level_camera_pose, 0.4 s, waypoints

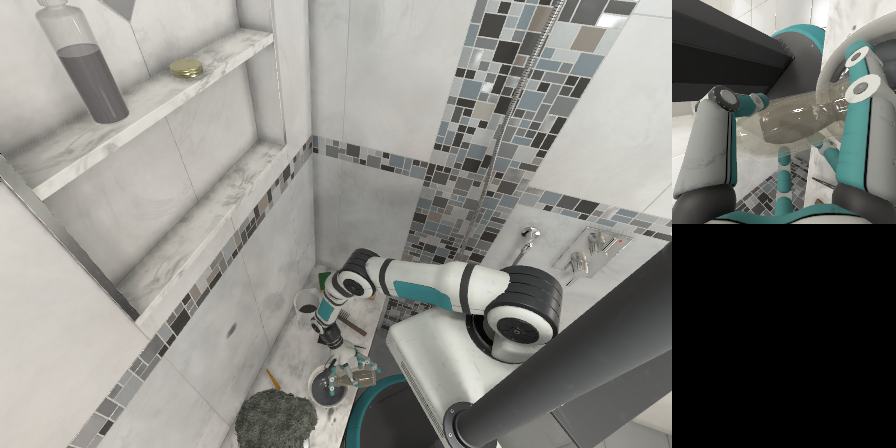R 108 1265 410, 48 73 -48, -6 58 81, 67, tips 0 -41 146, 97 -30 141, 21 32 145, -25 36 146, -89 -29 145. Camera 1400, 2 74 68, 100 -3 0
R527816352548573452494558581067t500500500i500500500m500500500r500500500l500500500

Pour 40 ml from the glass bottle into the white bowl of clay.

R527817352545575452492557582052t499526489i493501504m497488496r512469487
